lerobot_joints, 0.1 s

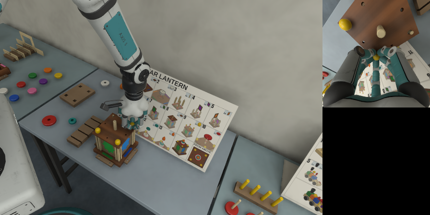R joints -10 31 121 0 28 -12, 494 81 145, 0 0 -100, 93 37 0, 12, tips 0 -14 146, 15 -3 145, 9 12 146, -8 11 146, -13 -4 145. Torso joints 784. Base. Camera 214 -346 755, 50 51 -70, 79 -59 13
{"j1.pos": -10.4, "j2.pos": 30.7, "j3.pos": 121.0, "j4.pos": 0.3, "j5.pos": 28.2, "j6.pos": -11.9, "grip.pos": 8, "thumb_x.pos": 0.0, "thumb_y.pos": -14.3, "thumb_z.pos": 145.9, "index_x.pos": 14.8, "index_y.pos": -2.9, "index_z.pos": 145.5, "middle_x.pos": 9.1, "middle_y.pos": 11.6, "middle_z.pos": 145.7, "ring_x.pos": -8.4, "ring_y.pos": 10.5, "ring_z.pos": 145.6, "little_x.pos": -12.5, "little_y.pos": -3.9, "little_z.pos": 145.3, "t1.pos": 784.0, "forward.pos": 0.0, "left.pos": 0.0, "turn_left.pos": 0.0}

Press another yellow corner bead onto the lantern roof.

{"j1.pos": -10.4, "j2.pos": 31.0, "j3.pos": 120.8, "j4.pos": 0.3, "j5.pos": 28.0, "j6.pos": -11.8, "grip.pos": 0, "thumb_x.pos": 0.0, "thumb_y.pos": 4.2, "thumb_z.pos": 134.3, "index_x.pos": -9.7, "index_y.pos": 2.3, "index_z.pos": 129.6, "middle_x.pos": -7.0, "middle_y.pos": -8.5, "middle_z.pos": 128.6, "ring_x.pos": 7.0, "ring_y.pos": -9.0, "ring_z.pos": 129.2, "little_x.pos": 11.2, "little_y.pos": 3.3, "little_z.pos": 128.5, "t1.pos": 784.1, "forward.pos": 0.0, "left.pos": 0.0, "turn_left.pos": 0.0}
